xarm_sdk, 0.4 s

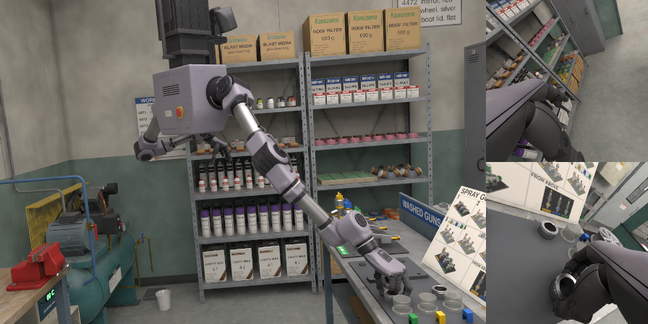R 103 -794 28, 0 -1 -100, 18 -98 1, 39, tips 15 19 124, 23 73 125, 5 73 125, -11 40 65, -27 38 59. L 401 362 323, 0 0 -100, -100 0 0, 96, tips 15 12 123, 26 -105 124, 5 -106 125, -16 -106 122, -40 -102 103. Base. Camera -892 -1358 583, 64 76 -13, 76 -65 -8
right.set_servo_cartesian([103.1, -793.9, 27.7, 179.6, 0.1, 10.1])
right.set_gripper_position(346)
right.move_thumb(14.6, 18.8, 124.3)
right.move_index(22.8, 73.0, 125.2)
right.move_middle(5.0, 72.8, 125.2)
right.move_ring(-11.4, 40.3, 64.5)
right.move_little(-27.1, 37.6, 58.6)
left.set_servo_cartesian([400.7, 361.9, 322.9, -180.0, 0.0, -90.0])
left.set_gripper_position(850)
left.move_thumb(15.0, 12.0, 123.1)
left.move_index(25.9, -105.4, 124.4)
left.move_middle(5.0, -106.2, 125.3)
left.move_ring(-16.1, -106.3, 121.7)
left.move_little(-39.7, -102.0, 103.2)
base.move(0.0, 0.0, 0.0)

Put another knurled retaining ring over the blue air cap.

right.set_servo_cartesian([103.4, -794.4, 42.2, 180.1, 0.1, 10.1])
right.set_gripper_position(205)
right.move_thumb(17.6, 47.7, 116.3)
right.move_index(21.8, 57.0, 121.2)
right.move_middle(5.0, 57.8, 120.1)
right.move_ring(-11.4, 40.3, 60.1)
right.move_little(-27.1, 37.6, 55.0)
left.set_servo_cartesian([400.7, 361.9, 323.0, -180.0, 0.0, -90.0])
base.move(-0.1, -0.1, 0.0)
